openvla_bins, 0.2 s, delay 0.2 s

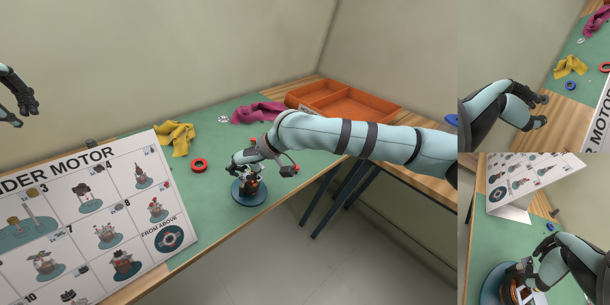R 38 70 530, -2 73 69, -97 -19 17, 10, tips 15 23 91, 15 55 91, 5 36 63. L -347 -63 320, -2 73 69, 22 67 -71, 23, tips 13 -22 104, 20 -57 105, 5 -57 106. Base. Camera 507, 2 -73 -69

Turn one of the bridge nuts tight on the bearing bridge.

128 129 128 128 135 134 12 128 127 128 128 128 128 128 128 127 128 128 128 128 128 128 72 128 128 128 128 128 128 128 128 128 128 128 128
